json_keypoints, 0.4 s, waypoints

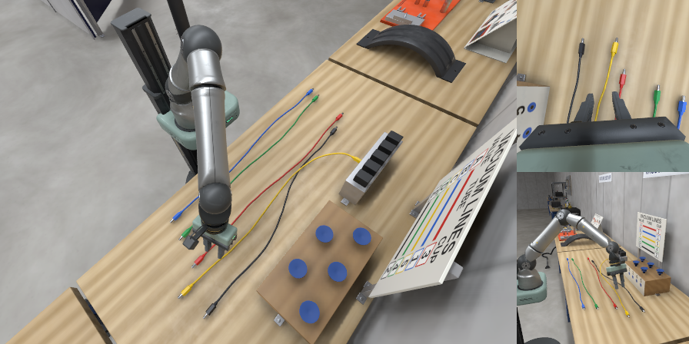R 558 -332 100, 9 -36 -93, -97 -25 1, 34. Base. Camera 793 -344 822, -37 34 -86, 74 67 -6
{"arm": {"points": [547.3, -289.0, 211.6, 583.5, -325.2, 99.9, 531.7, -338.5, 100.2]}, "base": [0.0, 0.0, 0.000]}

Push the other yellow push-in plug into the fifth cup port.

{"arm": {"points": [546.0, -396.2, 195.3, 572.1, -440.4, 83.6, 518.6, -440.6, 84.0]}}
